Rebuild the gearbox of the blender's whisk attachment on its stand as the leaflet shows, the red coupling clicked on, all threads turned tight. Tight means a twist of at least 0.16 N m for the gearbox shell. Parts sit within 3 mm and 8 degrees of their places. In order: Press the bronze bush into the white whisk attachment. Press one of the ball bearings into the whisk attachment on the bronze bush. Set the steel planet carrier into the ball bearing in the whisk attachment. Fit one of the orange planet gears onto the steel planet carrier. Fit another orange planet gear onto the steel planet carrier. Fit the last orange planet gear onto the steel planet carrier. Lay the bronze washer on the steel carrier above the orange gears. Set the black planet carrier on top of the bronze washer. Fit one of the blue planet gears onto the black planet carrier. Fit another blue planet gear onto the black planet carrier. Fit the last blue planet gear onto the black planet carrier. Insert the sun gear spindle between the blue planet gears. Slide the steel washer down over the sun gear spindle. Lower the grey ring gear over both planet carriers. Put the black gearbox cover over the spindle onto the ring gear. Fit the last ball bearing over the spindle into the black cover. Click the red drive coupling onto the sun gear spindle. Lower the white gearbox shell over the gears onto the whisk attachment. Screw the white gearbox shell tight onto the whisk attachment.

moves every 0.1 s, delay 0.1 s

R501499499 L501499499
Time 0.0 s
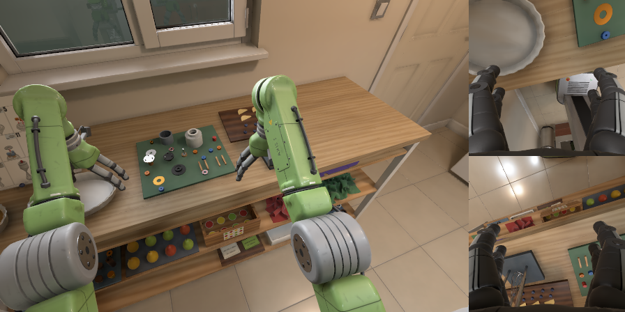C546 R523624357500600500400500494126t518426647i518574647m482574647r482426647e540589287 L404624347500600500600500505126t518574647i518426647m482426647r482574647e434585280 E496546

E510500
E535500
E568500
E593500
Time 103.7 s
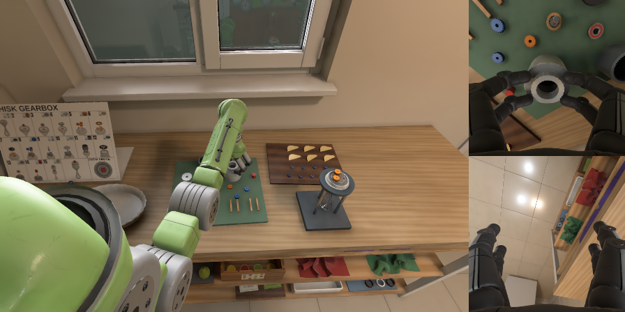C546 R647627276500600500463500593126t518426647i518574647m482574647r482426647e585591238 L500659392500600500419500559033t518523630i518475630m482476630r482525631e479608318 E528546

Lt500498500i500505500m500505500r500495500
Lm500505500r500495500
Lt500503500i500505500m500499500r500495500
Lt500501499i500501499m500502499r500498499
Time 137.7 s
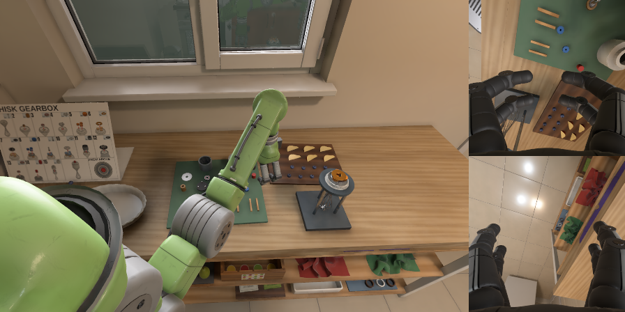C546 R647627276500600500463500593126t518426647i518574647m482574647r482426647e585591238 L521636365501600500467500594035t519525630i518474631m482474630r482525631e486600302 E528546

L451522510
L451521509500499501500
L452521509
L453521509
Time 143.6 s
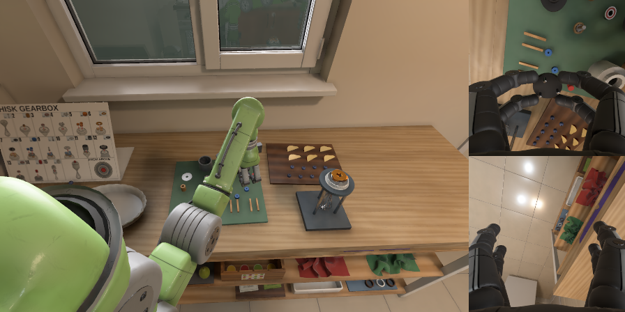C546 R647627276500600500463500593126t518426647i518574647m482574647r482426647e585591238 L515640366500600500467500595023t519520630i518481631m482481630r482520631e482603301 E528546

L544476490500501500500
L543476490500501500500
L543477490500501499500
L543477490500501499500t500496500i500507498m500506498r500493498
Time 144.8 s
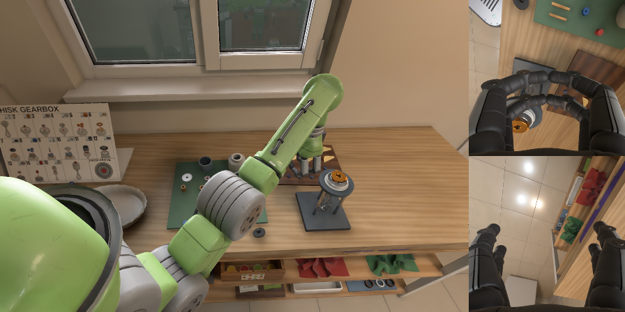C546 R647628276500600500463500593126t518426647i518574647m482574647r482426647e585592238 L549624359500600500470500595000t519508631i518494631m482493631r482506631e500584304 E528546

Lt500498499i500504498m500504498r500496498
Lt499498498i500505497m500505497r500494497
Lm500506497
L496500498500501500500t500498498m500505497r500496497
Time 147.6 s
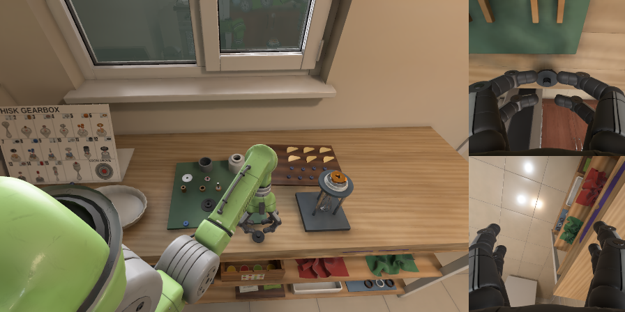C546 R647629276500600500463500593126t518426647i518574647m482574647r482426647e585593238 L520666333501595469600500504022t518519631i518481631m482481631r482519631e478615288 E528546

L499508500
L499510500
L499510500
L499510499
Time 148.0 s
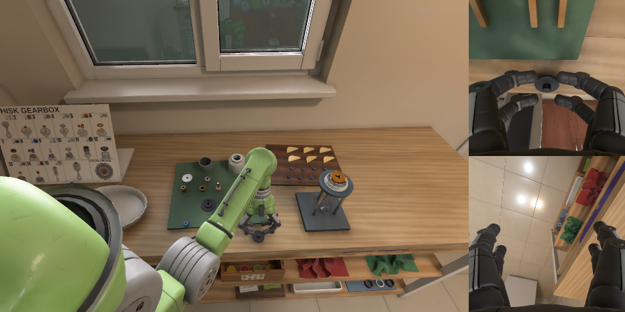C546 R647629276500600500463500593126t518426647i518574647m482574647r482426647e585593238 L521670333501595469600500504022t518519631i518481631m482481631r482519631e478619288 E528546

L499508499
L499506499
L499504499
L499502500
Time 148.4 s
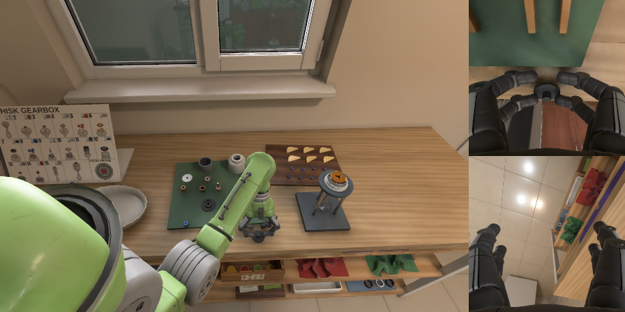C546 R647629276500600500463500593126t518426647i518574647m482574647r482426647e585593238 L520673333501595469600500504022t518519631i518481631m482481631r482519631e478621288 E528546

hold
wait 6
Lt500494500i500505500m500505500r500495500
hold
Lt500495500i500505500m500505500r500495500
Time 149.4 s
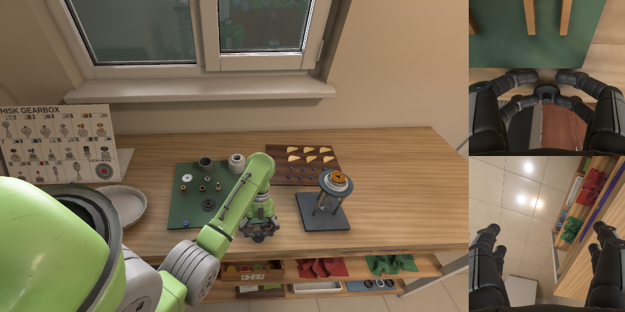C546 R647629276500600500463500593126t518426647i518574647m482574647r482426647e585593238 L520674333501595469600500504017t518516631i518483631m482483630r482517630e478621288 E528546

Lt500497500i500505500m500505500r500495500
Lt500498500i500505500m500505500r500495500
Lt500497500i500505500m500505500r500495500
Lt500496500i500505500m500499500r500501500
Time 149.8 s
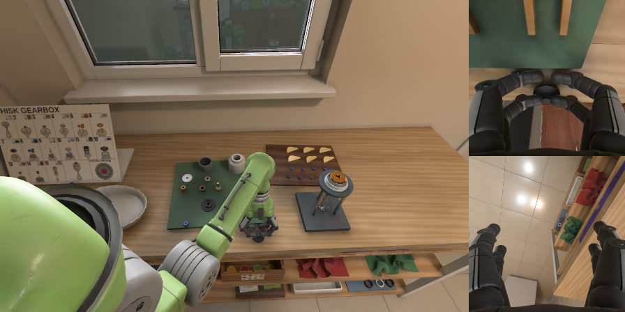C546 R647629276500600500463500593126t518426647i518574647m482574647r482426647e585593238 L520674333501595469600500504007t518512631i518489631m482488631r482512631e478621288 E528546

Lt500496500i500505500
Lt500496500i500505500
Lt500496500
Lt500500499i500502498m500503499r500497499
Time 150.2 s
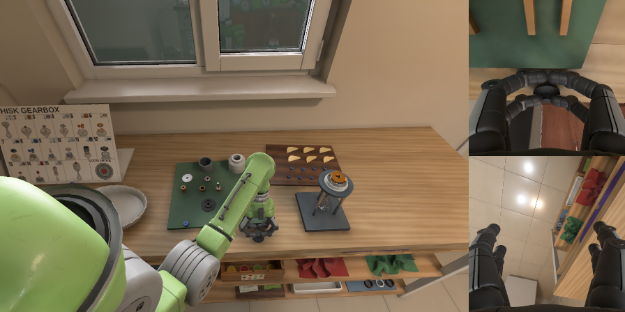C546 R647629276500600500463500593126t518426647i518574647m482574647r482426647e585593238 L520674333501595469600500504000t518507631i518494632m482487631r482513631e478621288 E528546

Lt500500498i500503497m500504498r500496498
hold
Lt500498499i500503499m500504499r500496499
Li500503499
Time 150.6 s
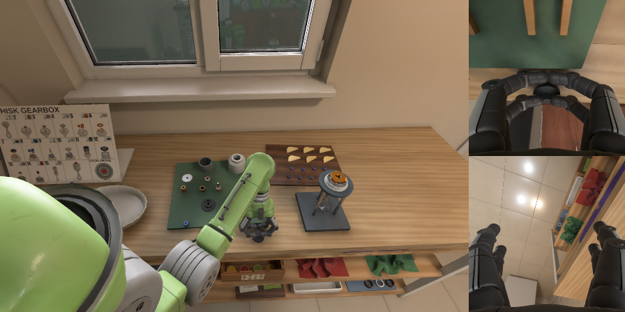C546 R647629276500600500463500593126t518426647i518574647m482574647r482426647e585593238 L520674333501595469600500504000t518508630i518495630m482488630r482512630e478621288 E528546

hold
hold
L499494500502499500500
L499488500504499500500
L499486500508497501500
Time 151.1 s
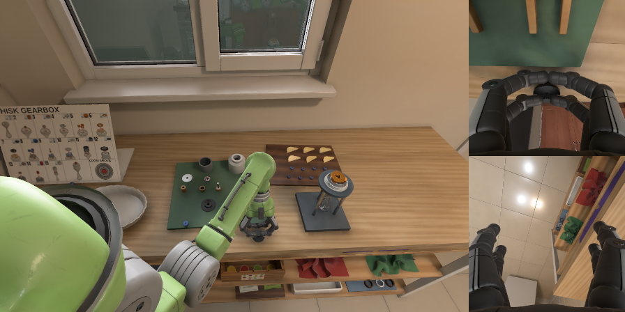C546 R647629276500600500463500593126t518426647i518574647m482574647r482426647e585593238 L520672333501596471600500505000t518508630i518495630m482488631r482512631e478621287 E528546

L500488500513495501500
L502489500516494501500
L504490501517494502500
L506491502517494503500
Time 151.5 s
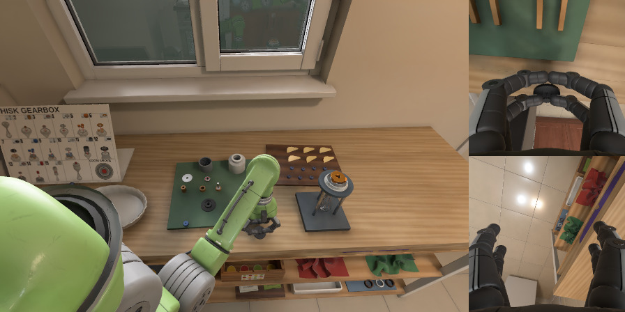C546 R647629276500600500463500593126t518426647i518574647m482574647r482426647e585593239 L522666335501600494599500514000t518508630i518495630m482488631r482512631e475625280 E528546

L507493502517494503500
L507494502517495503500
L508496502518495504500
L509497502518496504500
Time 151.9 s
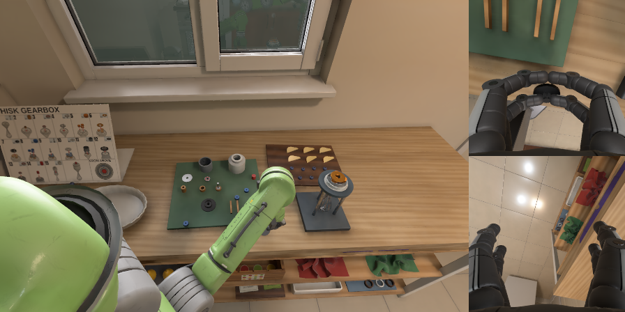C546 R647629276500600500463500593126t518426647i518574647m482574647r482426647e585593238 L525664336495598521598500522000t518508630i518495630m482488631r482512631e475630275 E528546

L509496502518497504500
L508497502518498505500
L509497502518498505500
L509497501518499504500
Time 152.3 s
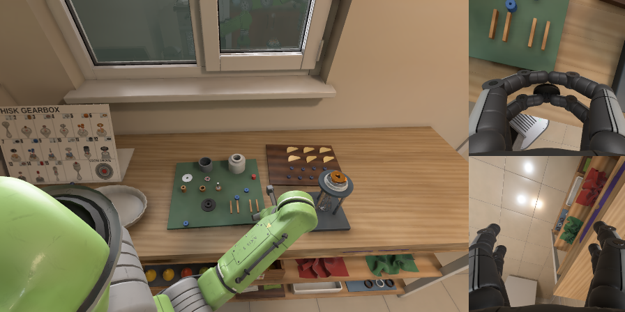C546 R647629276500600500463500593126t518426647i518574647m482574647r482426647e585593239 L529663338488589543597501525000t518508630i518495630m482488631r482512631e475634272 E528546

L509497501519500504500
L509497501519501505500
L509498501518502505500t500499499
L509498501518504504500
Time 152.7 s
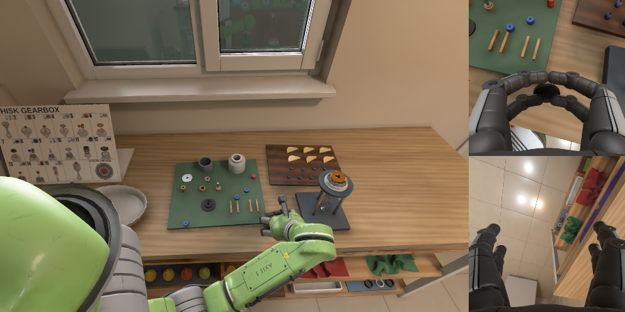C546 R647629276500600500463500593126t518426647i518574647m482574647r482426647e585593239 L533661339483573566597500525000t518508630i518495630m482488631r482512631e476637270 E528546

L509498501518504504500
L509499501518504504500
L509500501518505503500
L508501501518506503500
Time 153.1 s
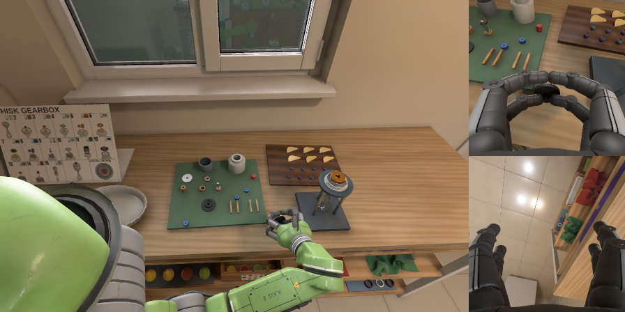C546 R647629276500600500463500593126t518426647i518574647m482574647r482426647e585593239 L539660341484549586598500518000t518508630i518495630m482488631r482512631e475640267 E528546

L508503500518507503500
L506505500518507502500
L504506499517507502500
L503507498516507501500
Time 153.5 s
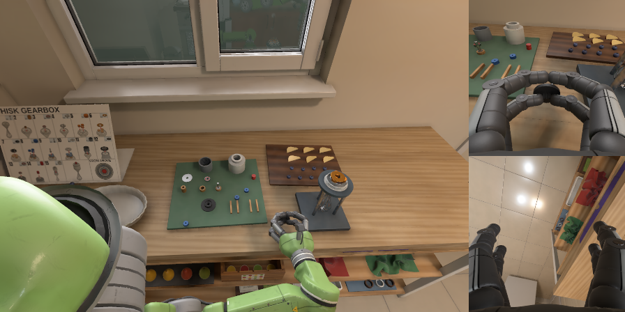C546 R647629276500600500463500593126t518426647i518574647m482574647r482426647e585593239 L542661341491527596600500510000t518508630i518495630m482488631r482512631e472641266 E528546

L501507499515507500500
L499507499512506500500
L499506498508504500500
hold
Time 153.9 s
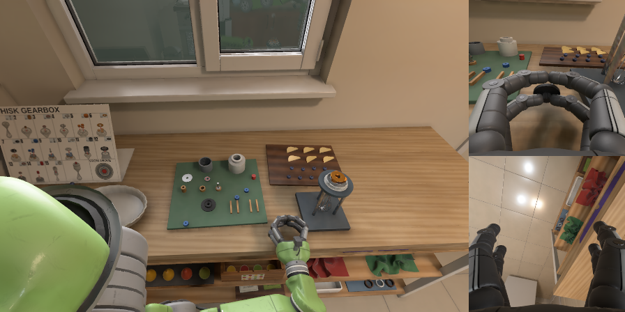C546 R647629276500600500463500593126t518426647i518574647m482574647r482426647e585593239 L543664341500507600600500500000t518508630i518495630m482488631r482512631e469643265 E528546

Li500502498
hold
L498500500
Li500502499
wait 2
L499501499
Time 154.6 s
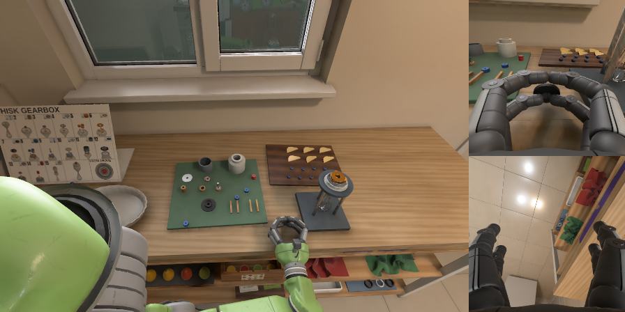C546 R647629276500600500463500593126t518426647i518574647m482574647r482426647e585593239 L543664341500505600600500500000t518508630i518495630m482488631r482512631e469643265 E528546

L499504499
L499504500
L499503500
L499503498
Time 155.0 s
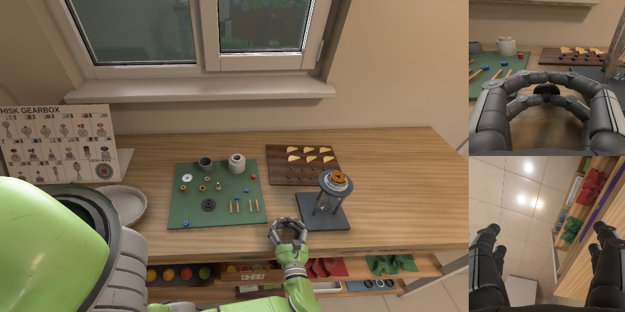C546 R647629276500600500463500593126t518426647i518574647m482574647r482426647e585593239 L543666341500505600600500500000t518508630i518495630m482488631r482512631e469644265 E528546

L499502497
L499501497
L498500497
L498500498
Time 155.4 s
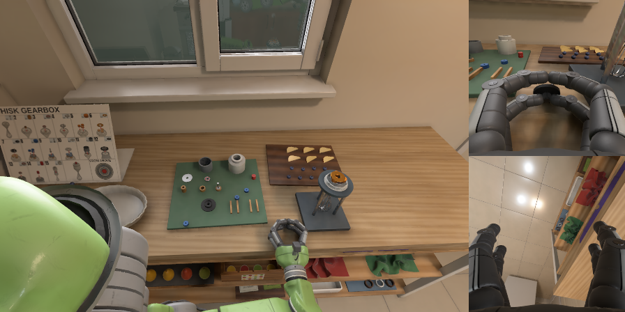C546 R647629276500600500463500593126t518426647i518574647m482574647r482426647e585593239 L543667339500505600600500500000t518508630i518495630m482488631r482512631e469644265 E528546

hold
hold
Lm500503498r500497498
Lt500505500i500495500m500498499r500502499
Lt500515501i500483501m500488500r500512500
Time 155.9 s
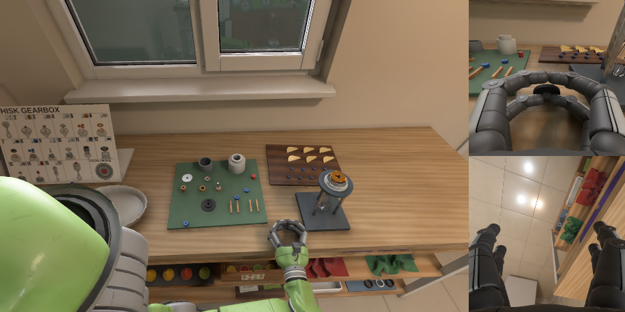C546 R647629277500600500463500593126t518426647i518574647m482574647r482426647e585593239 L543667339500505600600500500000t518508630i518495630m482488631r482512631e469644265 E528546

Lt500521501i500476500m500482500r500518500
Lt500517501i500480500m500484500r500516500
Li500488500
hold
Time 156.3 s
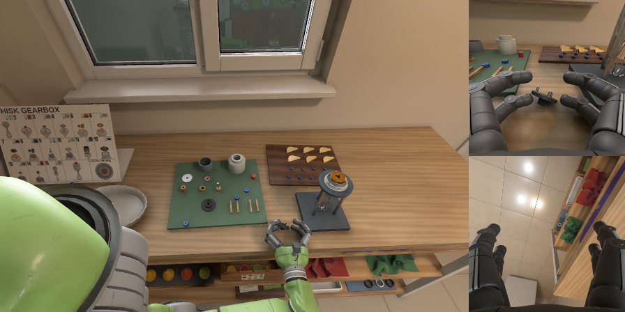C546 R647629276500600500463500593126t518426647i518574647m482574647r482426647e585593239 L543667339500505600600500500041t518529631i518472630m482472630r482529631e469644265 E528546

hold
Lt500500499
hold
hold
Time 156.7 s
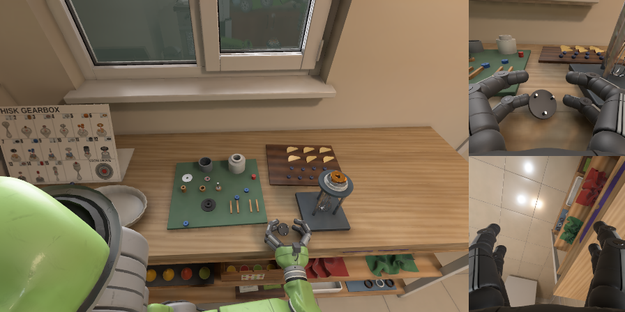C546 R647629276500600500463500593126t518426647i518574647m482574647r482426647e585593239 L543667339500505600600500500046t518531631i518469631m482469630r482531630e469644265 E528546

L497498500
L495496500
L496492500498498500500
L497488500496496500500
